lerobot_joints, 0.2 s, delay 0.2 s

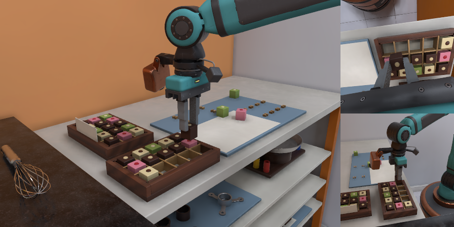R joints -43 -1 107 0 75 21, 481 393 109, 0 0 -100, -38 93 0, 29. Camera -91 720 371, 85 -41 -34, -45 -89 -3
{"j1.pos": -43.1, "j2.pos": -1.3, "j3.pos": 106.6, "j4.pos": -0.2, "j5.pos": 74.6, "j6.pos": 20.9, "grip.pos": 26}

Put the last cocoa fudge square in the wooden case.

{"j1.pos": -48.8, "j2.pos": 0.5, "j3.pos": 106.7, "j4.pos": -0.1, "j5.pos": 72.6, "j6.pos": 32.1, "grip.pos": 24}
